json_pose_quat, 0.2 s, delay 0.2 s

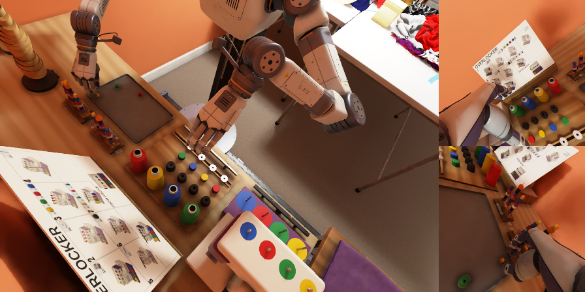R 538 -219 816, -1 1 -100, 77 64 0, 21, tips 15 29 125, 23 64 125, 7 65 126, -10 40 66, -21 39 59. L 501 290 1073, 0 0 -100, -100 0 0, 96, tips 15 12 123, 21 -106 124, 4 -106 125, -13 -107 122, -28 -104 102. Base. Camera 790 448 1550, -50 -19 -85, -65 73 22
{"right": {"position": [0.538, -0.219, 0.816], "rotation": [0.004, -0.425, -0.905, -0.001], "gripper": 0.021, "thumb": [0.015, 0.029, 0.125], "index": [0.023, 0.064, 0.125], "middle": [0.007, 0.065, 0.126], "ring": [-0.010, 0.040, 0.066], "little": [-0.021, 0.039, 0.059]}, "left": {"position": [0.501, 0.290, 1.073], "rotation": [0.000, 0.707, -0.707, 0.000], "gripper": 0.096, "thumb": [0.015, 0.012, 0.123], "index": [0.021, -0.106, 0.124], "middle": [0.004, -0.106, 0.125], "ring": [-0.013, -0.107, 0.122], "little": [-0.028, -0.104, 0.102]}, "base": [0.000, 0.000, 0.000]}

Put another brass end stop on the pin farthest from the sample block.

{"right": {"position": [0.537, -0.219, 0.812], "rotation": [0.003, -0.425, -0.905, 0.000], "index": [0.024, 0.064, 0.126], "ring": [-0.010, 0.041, 0.065]}, "left": {"position": [0.500, 0.290, 1.074]}}
